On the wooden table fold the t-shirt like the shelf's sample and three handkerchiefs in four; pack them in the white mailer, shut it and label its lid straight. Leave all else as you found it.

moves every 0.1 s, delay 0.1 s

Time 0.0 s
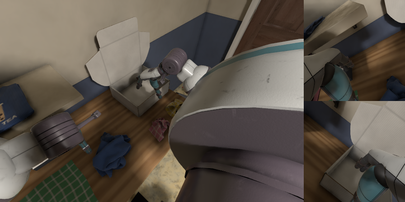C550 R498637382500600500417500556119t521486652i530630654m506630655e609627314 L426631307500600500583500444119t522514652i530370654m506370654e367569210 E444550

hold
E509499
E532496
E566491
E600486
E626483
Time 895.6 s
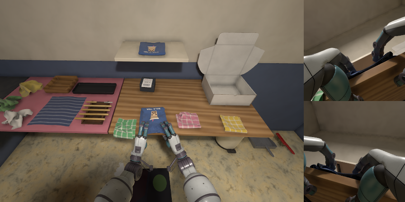C543 R520681379451505587498400504067t521514653i530602654m506602654e571661233 L493681379521505598499600495067t521486653i530398654m506398654e432661234 E500543

hold
hold
hold
R500501500t500504500i500497500m500498500 L500501500t500496500i500503500m500502500
R500502500t500506500i500494500m500494500 L500503500t500494500i500506500m500506500
R500503500i500491500m500491500 L500504500i500509500m500509500
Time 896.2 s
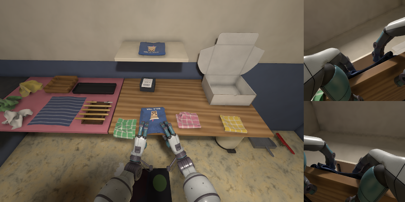C543 R519682379451505587498400505063t521517653i530599654m506600654e571661233 L493682379521505598499600495062t521483653i530401654m506400654e432661234 E500543

R500502500t500505500i500495500m500494500 L500503500t500495500i500505500m500505500
R500502500t500504500i500495500m500495500 L500503500t500496500i500505500m500505500
R500503500i500497500m500496500 L500503500i500503500m500504500
R500503500t500503500 L500503500t500497500i500503500
R500503500t500499500i499500500m500501500 L500503500t500499500i500501500m500501500e499500503
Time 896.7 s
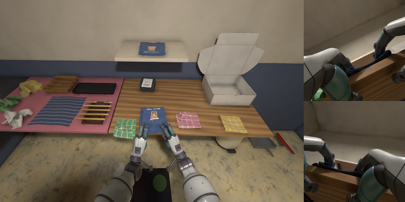C543 R519683379451505587498400504048t521523653i530591654m506591654e570661234 L493683379521505598499600495049t521477653i530408654m506408655e432661235 E500543

R500503500t500504500i500497500m500499500 L500504500t501494499i500504499m500502499e499500503
R500503500t500501500i500499500 L500504500t500498500i500501500m500501500e500500502
R500502500m500499500 Lt500496500i500502500m500502500e501500501
Rt500506500i500496500m500498500 Lt500501500i500500501m500501500
Rt500501500i500501500m500499500 Lt500501500
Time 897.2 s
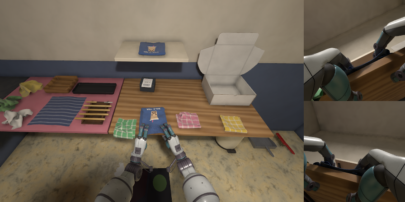C543 R519684379451505587498400504045t521525653i530590655m506591654e570661234 L493684379521505598499600495044t522473653i530409654m506408655e432661236 E500543

Ri500501500
hold
Lm500502500
hold
Li501501499
hold
Lm500502499
Li500501500
R500500499 L500500499
R500500497 L500500497m500502499
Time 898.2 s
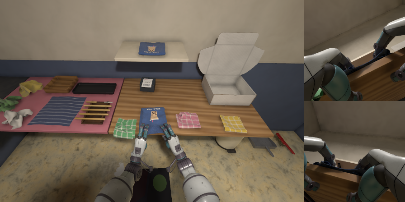C543 R519684379451505587498400504045t521525653i530591655m506591654e570661234 L493684379521505598499600495045t521475653i530409654m506409654e432661236 E500543

R500500494m500500501 L500501494
R500500493 L500501492
R500501492 L500500491
R500501492 L500500492
R500500491m500499499 L500500492m499502500
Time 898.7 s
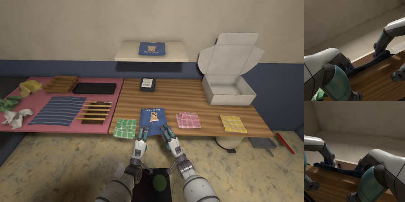C543 R519684375451505587498400505045t521525653i530591655m506591655e571662231 L493685376521505598499600495045t521475653i530409654m506409654e431661232 E500543

R500500492 L500500492i499502500
R500500492 L500501492
R500500492 L500501492m500501500
R500501492 L500500492
R500501492 L500500492m501501500
